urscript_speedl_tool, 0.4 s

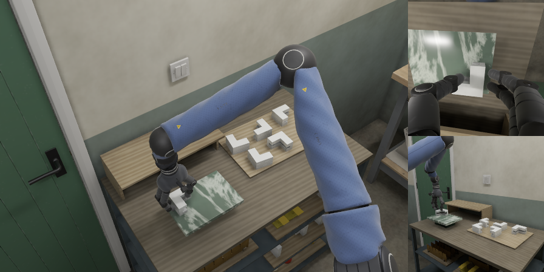R -141 1172 857, 8 100 5, -83 9 -55, 49, tips 0 -37 176, 15 35 178, -15 35 178. Base. Camera 1305, -3 71 71, 100 4 0

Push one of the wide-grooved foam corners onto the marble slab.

speedl(in_tool([0.001, 0.000, -0.008, 0.27, 0.02, 0.00]), a=5)
rq_move(173)
set_thumb([0.000, 0.000, 0.000])
set_index([0.000, 0.000, 0.000])
set_middle([0.000, 0.000, 0.000])
set_base([0.000, 0.000, 0.000])
